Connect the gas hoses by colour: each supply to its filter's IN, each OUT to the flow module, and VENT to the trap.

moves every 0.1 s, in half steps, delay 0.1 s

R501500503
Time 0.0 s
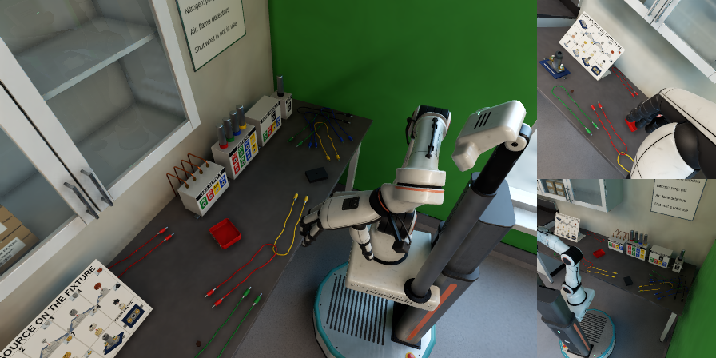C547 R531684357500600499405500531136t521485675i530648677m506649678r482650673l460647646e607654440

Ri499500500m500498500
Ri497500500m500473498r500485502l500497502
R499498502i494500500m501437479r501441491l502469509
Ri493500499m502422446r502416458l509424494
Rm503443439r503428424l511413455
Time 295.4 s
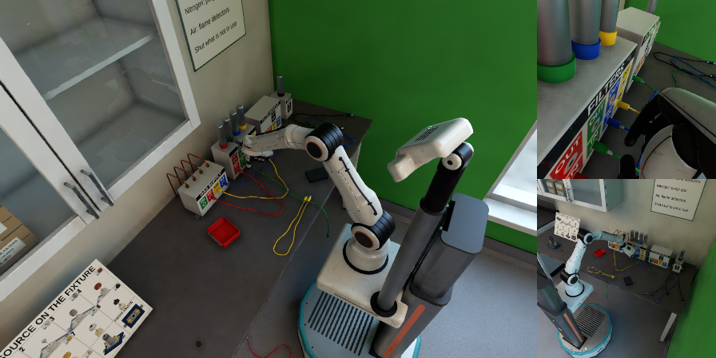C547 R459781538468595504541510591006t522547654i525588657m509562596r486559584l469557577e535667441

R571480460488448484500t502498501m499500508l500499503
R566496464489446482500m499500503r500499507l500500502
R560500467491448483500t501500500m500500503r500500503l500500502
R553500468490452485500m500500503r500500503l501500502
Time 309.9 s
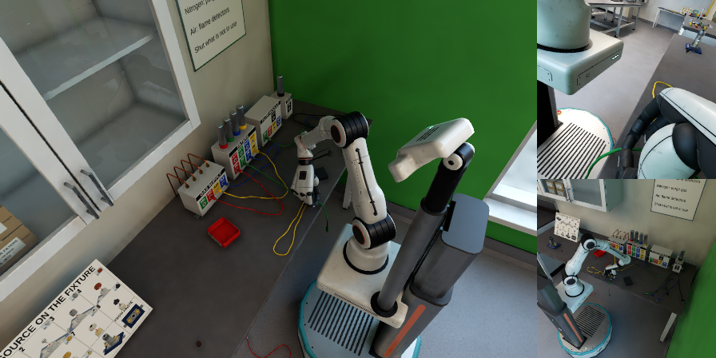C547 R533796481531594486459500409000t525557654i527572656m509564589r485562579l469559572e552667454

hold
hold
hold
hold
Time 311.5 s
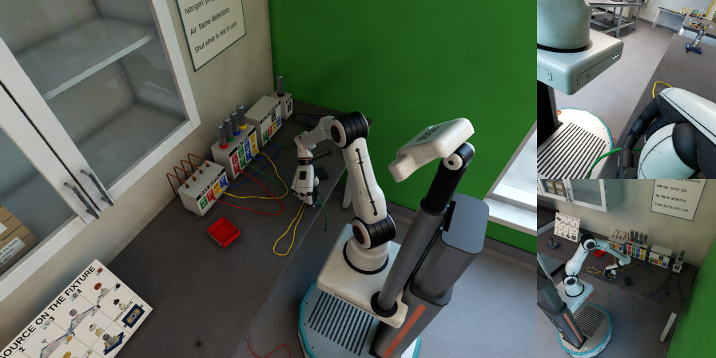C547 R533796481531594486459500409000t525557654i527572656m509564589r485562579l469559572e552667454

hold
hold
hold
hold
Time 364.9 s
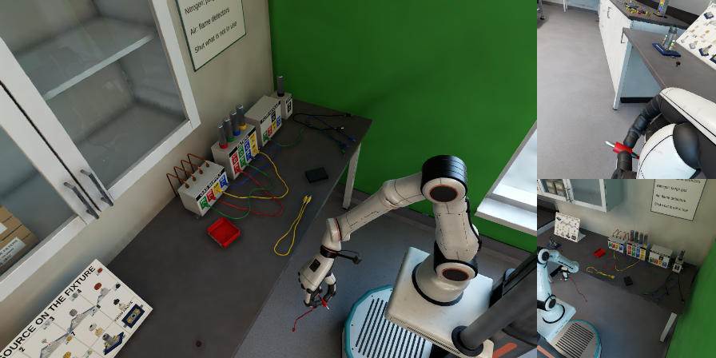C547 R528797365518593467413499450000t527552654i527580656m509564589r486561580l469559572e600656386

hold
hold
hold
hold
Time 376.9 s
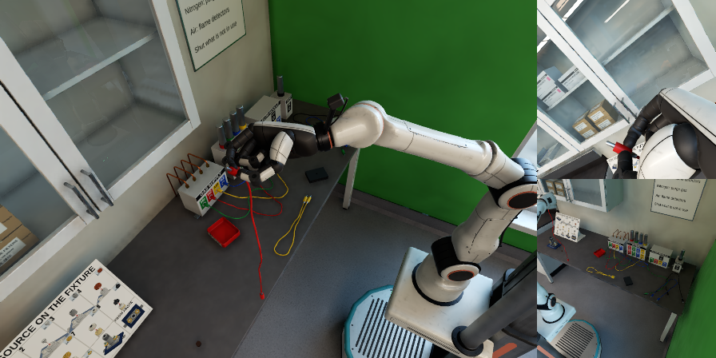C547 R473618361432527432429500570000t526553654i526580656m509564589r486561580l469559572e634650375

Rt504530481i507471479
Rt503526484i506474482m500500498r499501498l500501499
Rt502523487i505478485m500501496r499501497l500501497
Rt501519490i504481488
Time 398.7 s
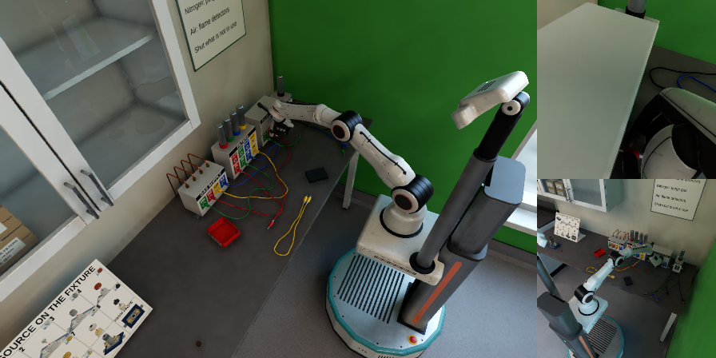C547 R482794606460592501553522582000t517554653i526580657m509564589r485561579l468560572e562702502

R507500492
R514500487
R515500490
Rt509527484i506472481m500500499r500501499
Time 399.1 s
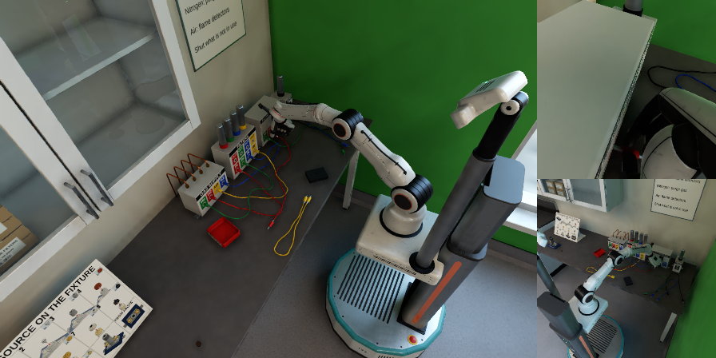C547 R484794604460592502553521582000t518554653i526580657m509564589r485561579l468560572e563699501

R504496498t508524487i505476484m500501497r500502497l500501498
Rt508520490i504479487m500501496r500501497
R505496496t507516492i503483489r499501497l500501498
R526490487501504498500t507513493i503485491m500500501r499500500l501500500
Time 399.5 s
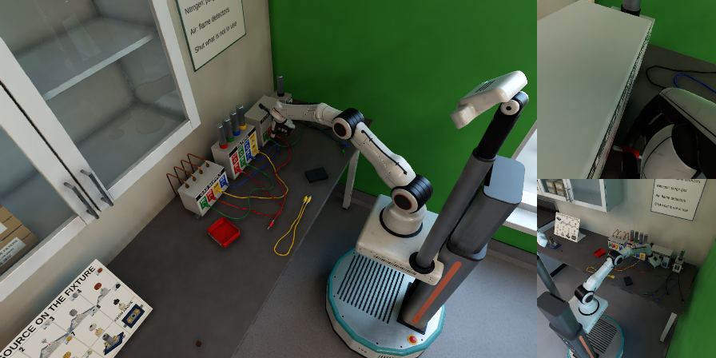C547 R484794604460592502553521582000t519554653i526580657m509565585r486562577l468561570e563698501

R550480478504512498500
R565468475506524497500t505514493m500499503r500500502l501499502
R572462474507534492500t504518491i502483489
R577468475506544490500t505521489i503480487r500499501
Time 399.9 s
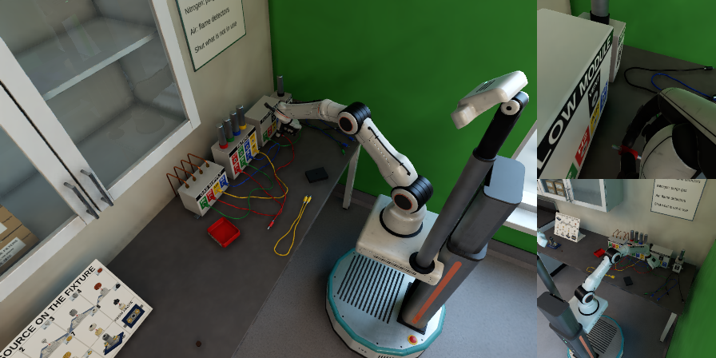C547 R495789600463592510564518575000t521553653i528580656m509565588r485562578l468560571e567689497

R578476475505550487500t506524487i504477485m500500501
R580488476501556487500t507527485i506474482
R576500476498558487500t508530482i507471479
R573510477498558487500t508531481i507470478
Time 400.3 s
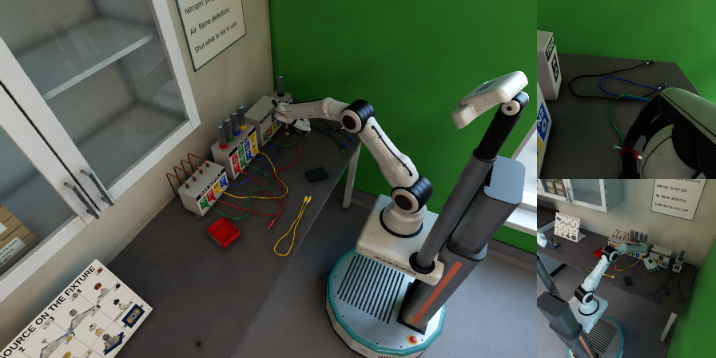C547 R513785596476594524588510545000t519553653i526580656m509564589r485561579l468560571e568684493

R568520477495558488500
R565538479494554490500
R554556482495544493500
R537560487496530495500
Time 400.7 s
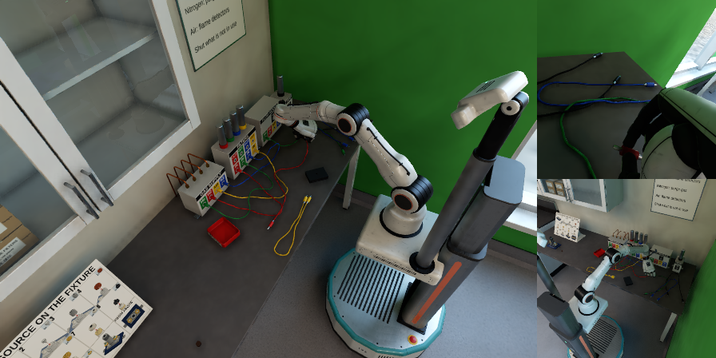C547 R529793591495596528600504503000t519554653i526580656m509564589r485561579l468560571e565693498

R520552493498516496500
R506528497
Rt508529483i506471479
R501498498t507526486i505474482m500500499r500501499
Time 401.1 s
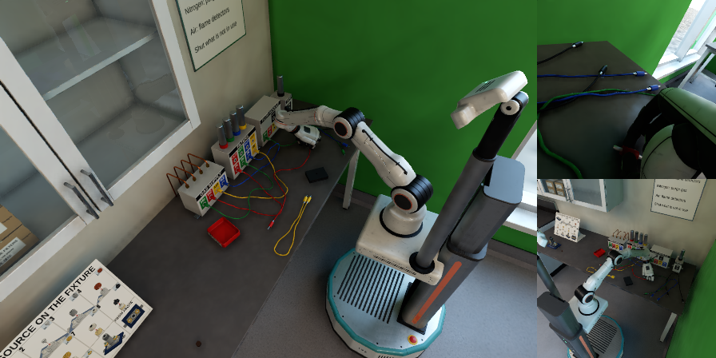C547 R532801591499596527600503496000t519554653i526580656m509564589r485561579l468560571e564697501

Rt507522488i505478485m500501498r500501498l500501499
Rt505515493i503484491
Rt502505498i501494497m500500501r500499500
Rt500499500i499500500r500499501l500499501
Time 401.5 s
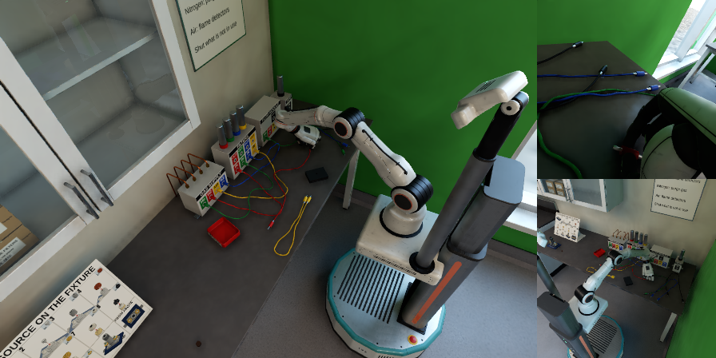C547 R532801591499596527600503496000t519553653i529580656m509565587r486562577l468561570e564697501

Ri498501500
Rt500498500i499502500
Rt500498500i500502500l501500500
Rt501494500i499506500m500499503r500499502l501500502
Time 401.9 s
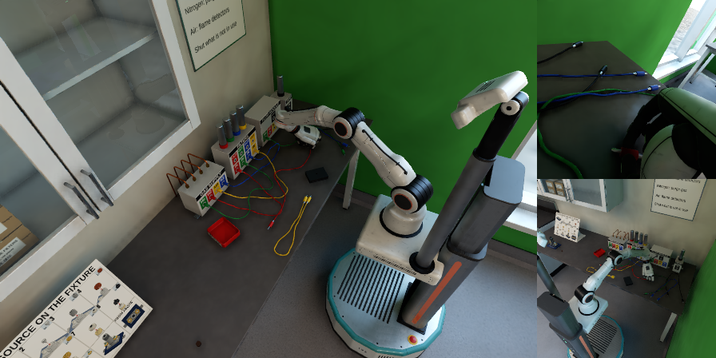C547 R532801591499596527600503496001t519551653i526582657m509565589r486561579l467560571e564698501

Rt503492501i498508500m500498509r500499505l501499503
Rt504494501m500497510r500497510l502497508
Rt504497501i499503500m500498511r500499507l502497509
Rm500500508r500499503l501499505
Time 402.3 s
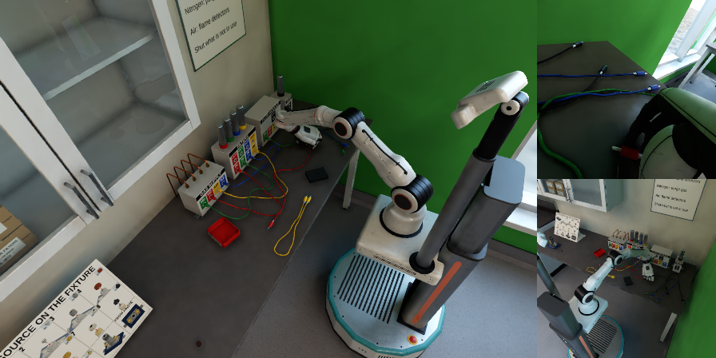C547 R532801591499596527600503496011t522544654i525590657m509561599r486558587l469557579e564698501

Rt502500500m500500503r500500503l500500504
Rm500501503
hold
Rr500500503l501500502
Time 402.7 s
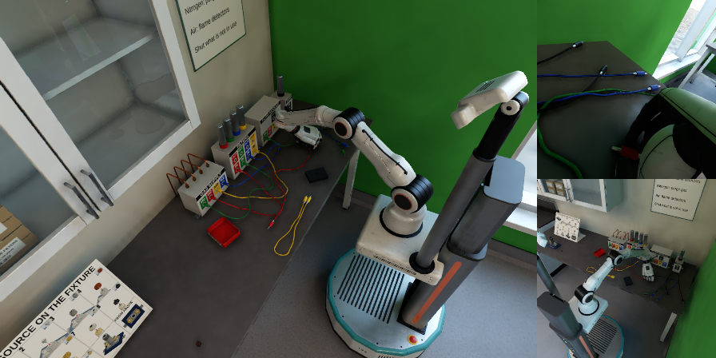C547 R532801591499596527600503496011t524543654i525590657m509562605r486558590l469557583e564698501

R501496498508500498500l501499501
R501494498517500494500l501499501
R499494497519500495500r500499502l501499501
R501496498518500496500
hold
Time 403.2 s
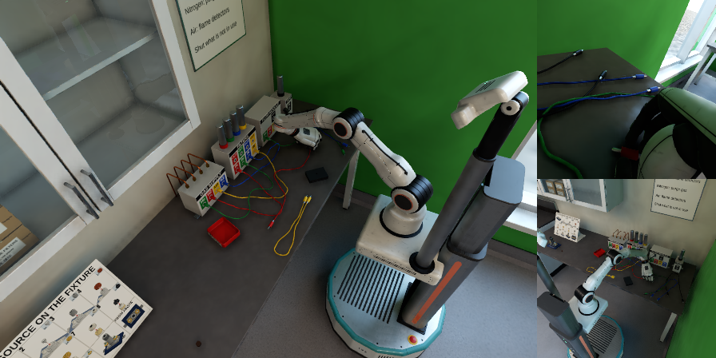C547 R532800591501593538600500496011t524543654i525590657m509562605r486558593l470555584e563696498

R500500496504500500500
R501498498
hold
R503498499500498500500
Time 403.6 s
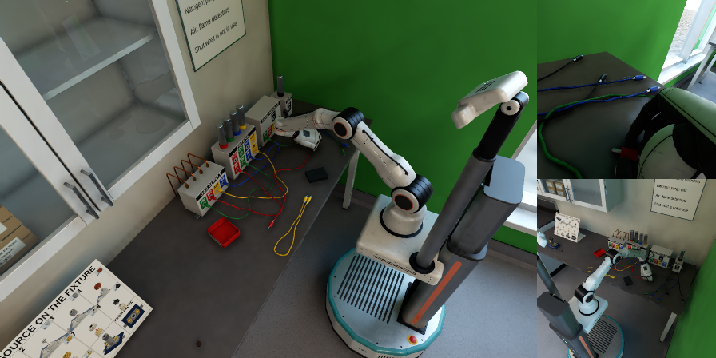C547 R532800591502591541600500496011t524543654i525590657m509562605r486557594l470555585e562695497

R507500488500484500500t501504499i501495498m500500499r500500499l500500499
R512502479500472500500t500502500i500498500m499500500r500500501l500501500
R509504480500480500500t501506498i501494498m500500498r500500498l500500498
R505506491t500499501i500501501m500500501r500500501l501500500
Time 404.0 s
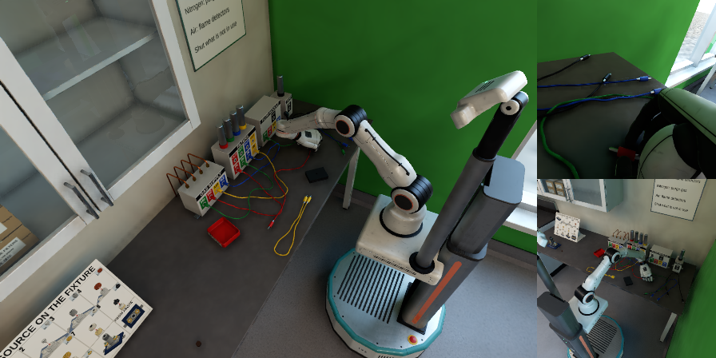C547 R533801589497591541600500507008t525546654i525587656m509562605r486557593l470555584e565689495

R501506498m500500501
R500504500r500500501l500500501
hold
Ri499501500
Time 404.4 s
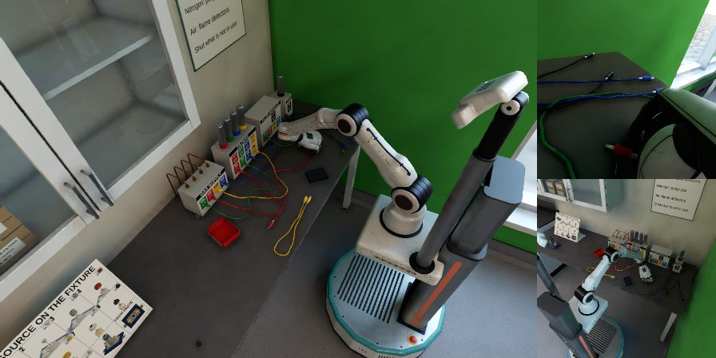C547 R533802588496591541599500510007t525546654i525588656m509562605r486557594l470555584e565689494

Rt499498500
hold
R504502498t499502500i500498500
Rt499505501i500496501
hold
Ri501495500
Rt500503500i501494500
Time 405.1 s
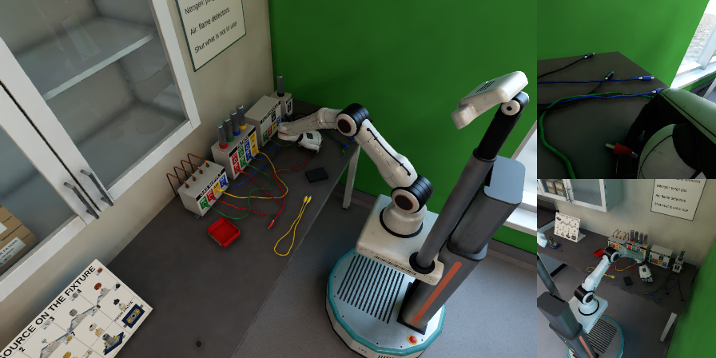C547 R533802588496591541599500510003t524549655i525586657m509562605r486557594l469555585e565689494

hold
Rt501503498i501495497r500500499
Rt502516491i503484490m500500496r500501496l501501497
Rt504528483i506473481r500500496l501501496
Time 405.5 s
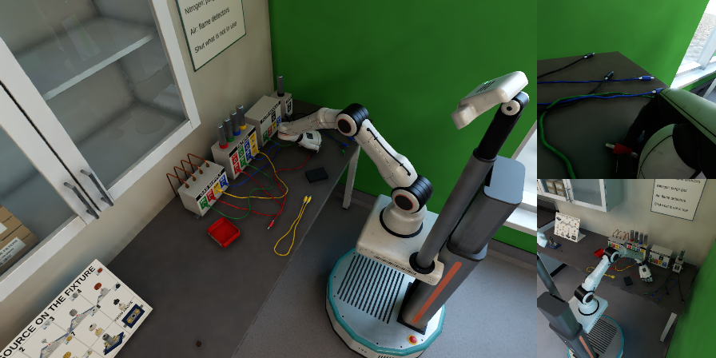C547 R533802588496591541600500510000t525550655i526582657m509562605r486557594l469555585e565689494

Rt504531481i506471480m500500495r500500496
Rt504532481i506471480m500500495r500500496l501501496
Rt504530483i506472482r500500496
Rm500500496r500501496l501501497
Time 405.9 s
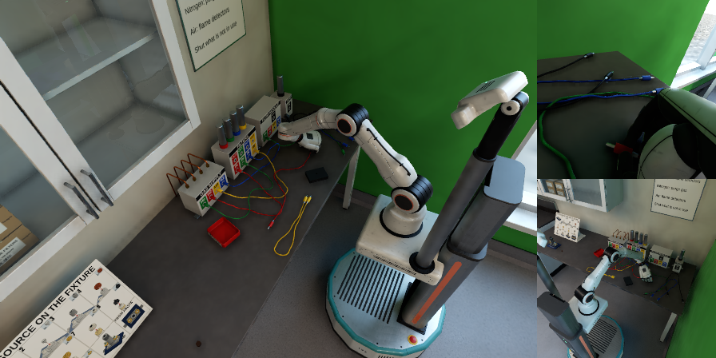C547 R533802588496591541600500510000t525552653i526580655m509562600r486557589l470557580e565689494

Rt504531481i506471480m500500496r500501496l500501497
Rm500500496r500501496l500501497
Rm500500496r499501496l500501497
Rt505532481m500500496r499501496l500501497
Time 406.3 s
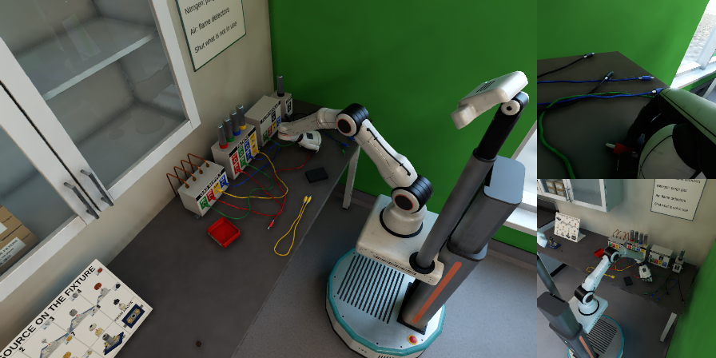C547 R533802588496591541600500510000t525552653i526580655m509562594r486558583l470558575e565689494

hold
Rm500501497r500502498l500501498
R501496498
R501472498
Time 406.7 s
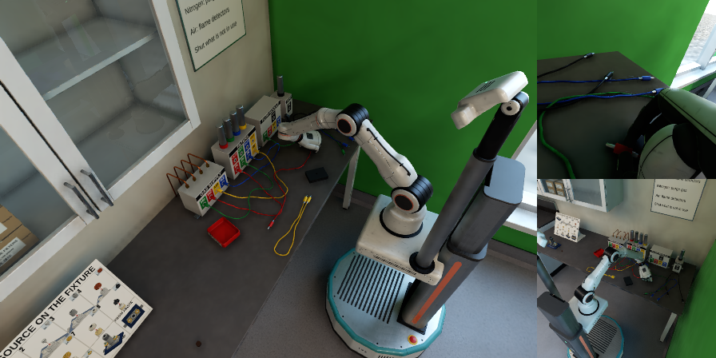C547 R533802588496591541600500510000t525552654i526580655m509563590r486560580l469560573e565689494

R500442500499498502500t504530482i506472481m500501499r499502499
R492418502498488503500t504526484i505475484l500500499
R482416504497478505500t503522487i504479487m500501499r499502498
R468442505496462507500t503519490i504482490m500501499l500500499
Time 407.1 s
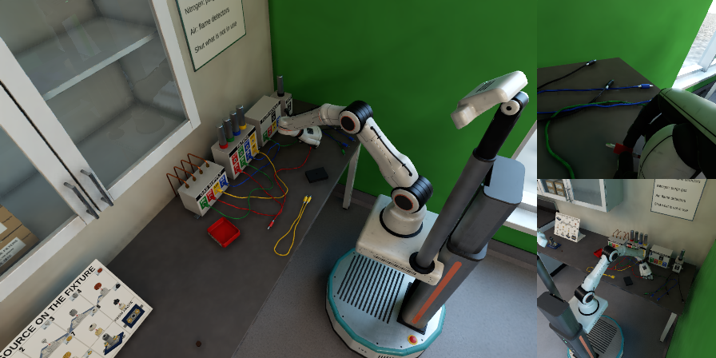C547 R532792588494591540599501514000t525552654i526580656m509564588r485561579l469560572e568683491

R457476508492448509500t503518491i503483491
R452494507490442510500
R449494508490442510500t503521488i504480488m500500501r500500501l501500501
R448492507490440510500t503525486i503477486
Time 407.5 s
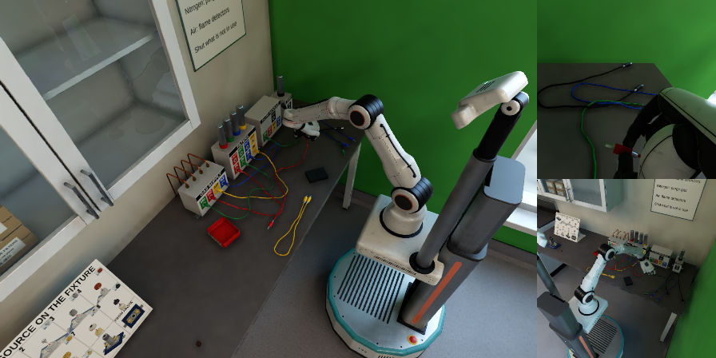C547 R521784590474593527585509552000t525552654i529580656m509565588r485562578l468560571e576673486

R447496512488442509500t504528483i503474483m500499501
R438504520489446507500t505531481i505472481l501499500
R426516529490454506500t506532480i506471480
R416532538495472504500
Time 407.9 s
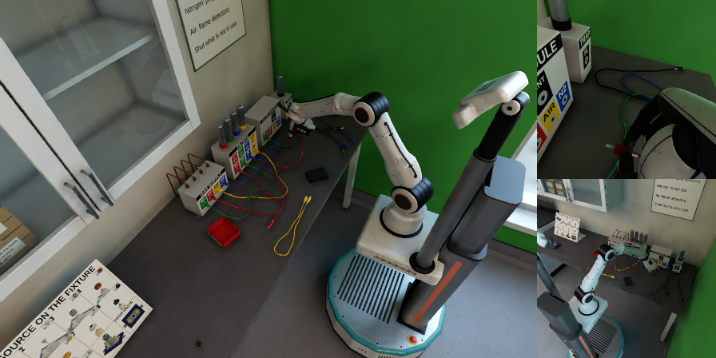C547 R507784592463593505557518580000t524552654i526580656m509564589r485562579l469560572e576676491

R418542543498490503500
R430536538
R446522529
R473508515
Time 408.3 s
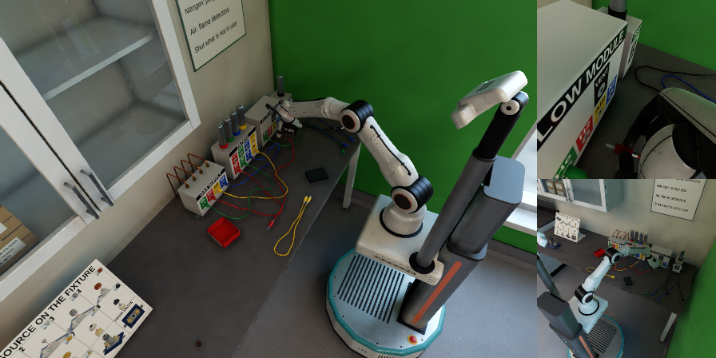C547 R490792600462592499549521584000t524552654i526580656m509564589r485562579l469559572e567691499

R493502505
Rt506530481i506472481
Rt505527484i505476485m500501498r500501498l500501499
R501498498502500501500t504523487i504479488m500501497r500501497l500501498
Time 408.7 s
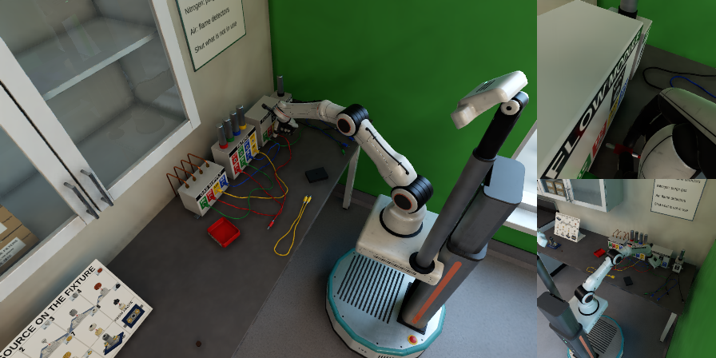C547 R488793602461592500549521584000t524552654i526580656m509564589r485562579l469559572e566693499

Rt504519489i503483490m500501497
R499496497502502501500t503515492i502487493
R496496500500506500500m500500501r499500500l501500501
R495496502500506500500
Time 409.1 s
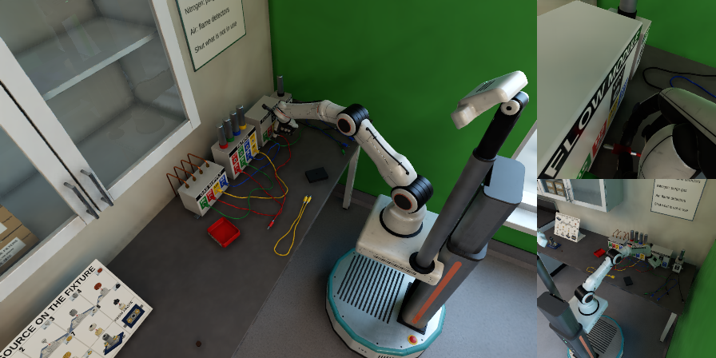C547 R488793602461592501550520584000t524552654i532579656m509565585r486562577l468560570e566692499

R492498502500504500500t504517491i502485492m500499503r500499502l501499502
R492498502
R491498504t504515492i503487493
R493498505t503515492
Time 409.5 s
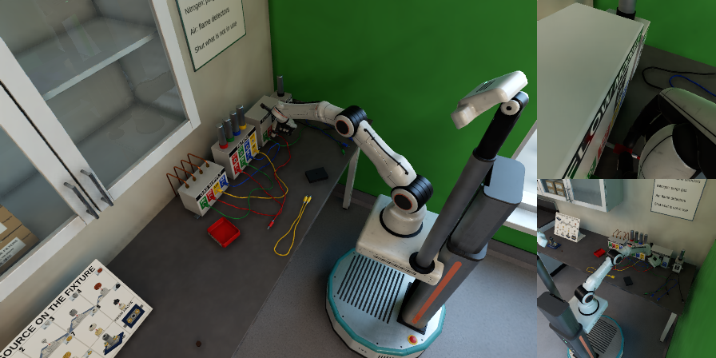C547 R486792603461592502553521583000t525552654i526580656m509564588r486561579l468559572e564695500

R491498504
R488496505t504518491i503484491
R485496505t505521488i503480488
R489496503t506525485i502477485
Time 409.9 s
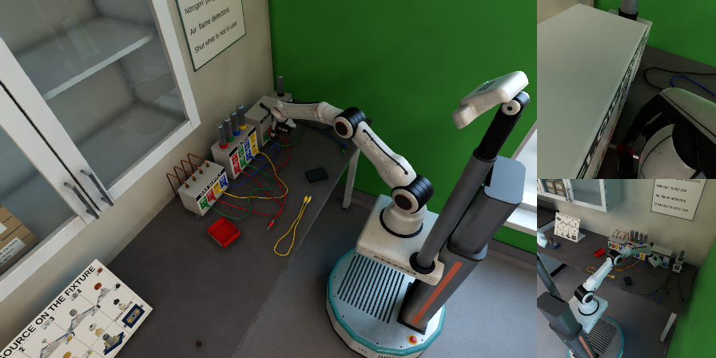C547 R485792604461592502553521582000t524552654i529580656m509564589r486561579l468559572e564697500

R489494503t507528483i500474482
Rt508531481i505472480
Rt509532480i507470479
hold
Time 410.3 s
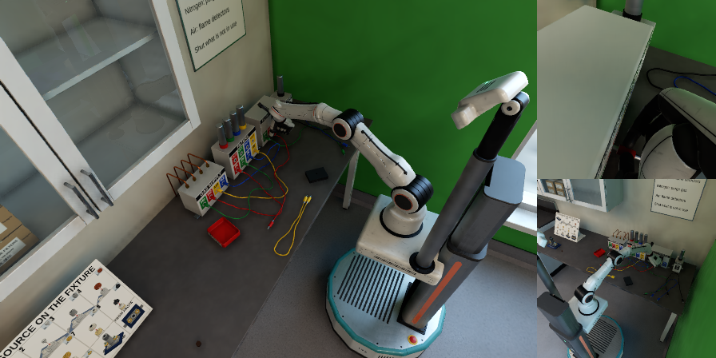C547 R483792604461592502553521583000t523552654i526580657m509564589r486561579l468559572e563699501

hold
R495496504
R493494505
R493494505
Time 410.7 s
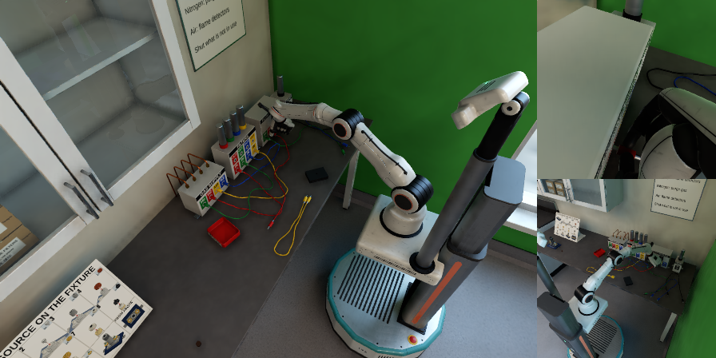C547 R483792605461592502552520583000t523552654i526580657m509564589r486561579l468559572e563700501

R495494504
hold
hold
R497502501500496500500t507525486i505477485
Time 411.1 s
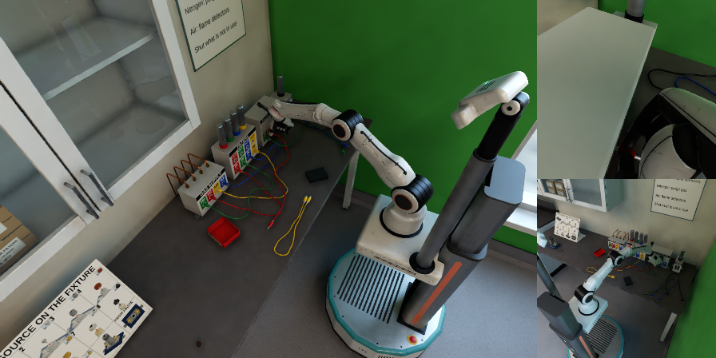C547 R482792605461592502552521583000t523552654i526580657m509564589r486561579l468559572e562700501

R499508502501492503500t503509496i502491496
R500508500t500499500i500501500
R503508499t500499500
R508510493t500498500i499503500
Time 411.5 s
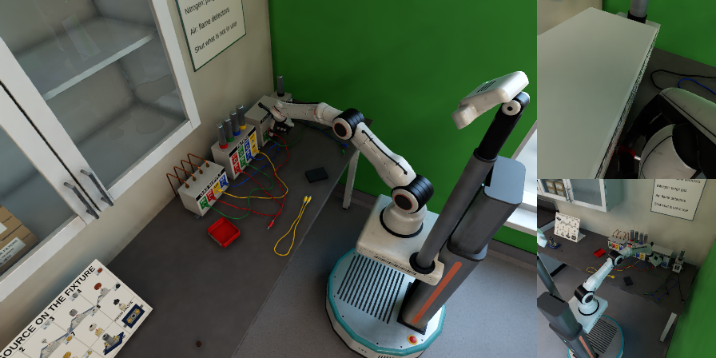C547 R482792605459591501549521585000t522551654i526580657m509564589r486561579l468559572e563699501

R519510488t500498500i499503500
R526510483t500495500i499506500m500499503r500499502l500499502
R529504482t501495501i499505500m500499508l501496504
R519500488i500503500m500499508r500497509l501499506
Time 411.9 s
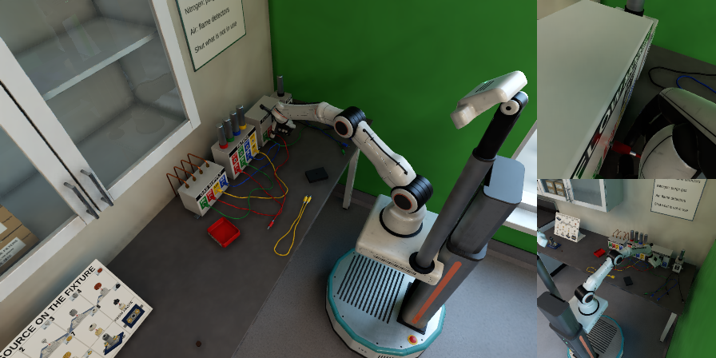C547 R486794602460592501549521584006t523547654i525586657m509563590r486561580l468559573e566694499

R507498495t501500501m500500509r500498505l502497506
Rm500500508r500498509l501499507
Rm500499507r500499507l501499506
Rt501504500i500497500m500499505r500499507l500500505
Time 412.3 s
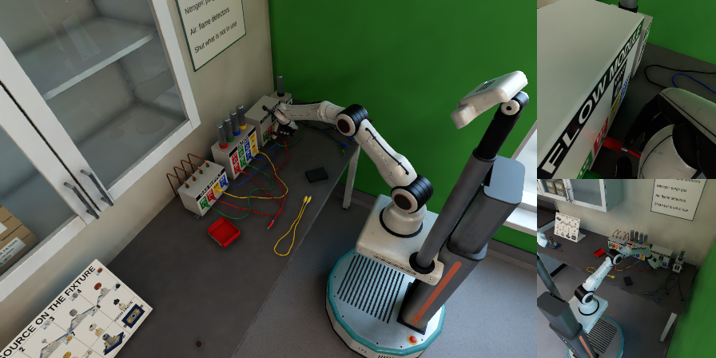C547 R487795602460592501549521584008t524545655i525588657m509563600r486558587l470555580e566693499

R501496498t500505500i500495500r500500503
R500494500t500505500i500495500
R494492499i501494500
R488492498t501503500i501494500l501500500
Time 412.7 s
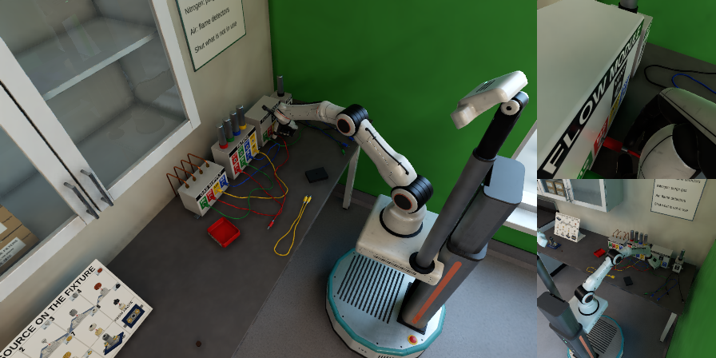C547 R487794602460592501549521584001t524550655i525583657m509561605r486557594l469555584e566693499

R485494498i501494500
R482496499t500504499i500499499
R479496497t501505497i501492496r500500499
R477496496t504518490i504479487m500500496r500500496l500501497
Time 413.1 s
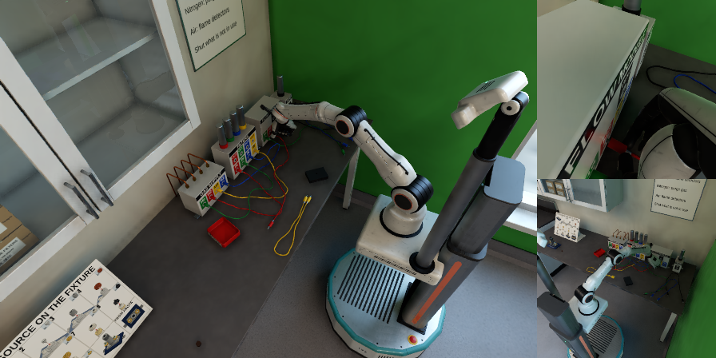C547 R484794602460592501550521584000t522552655i525582659m509562605r486557594l470555584e564695499

R483496497t507529482i508467477l501500496
Rt507532480i508465474m500500495r500500496l501501496
Rm500500495r500500496l501501496
Rt508530482i508466476r500500496
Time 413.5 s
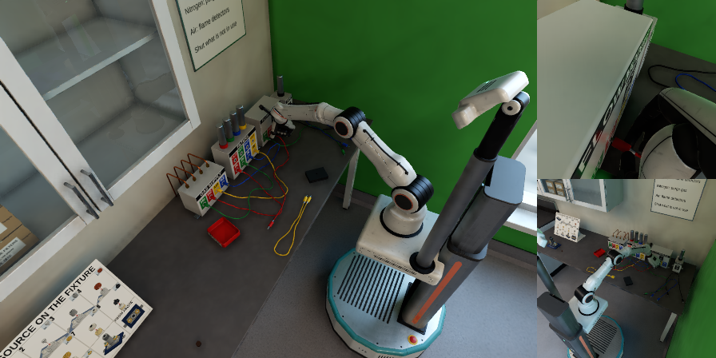C547 R484794602460592501550521584000t521555652i525582657m509562600r486557589l470556580e564696500

R487494499m500500496r500501496l500501497
R484492500m500500496r500501496l500501497
R483492502
R481492505m500500496r499501496l500501497
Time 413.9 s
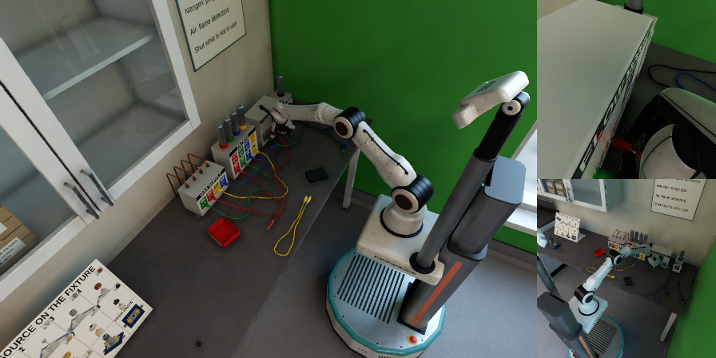C547 R483794602460592500550522584000t521555652i525582657m509562596r486558585l470557577e564696500

R481490505m500500496l500501497
R479490504
Rm500502498r500502498l500501498
hold
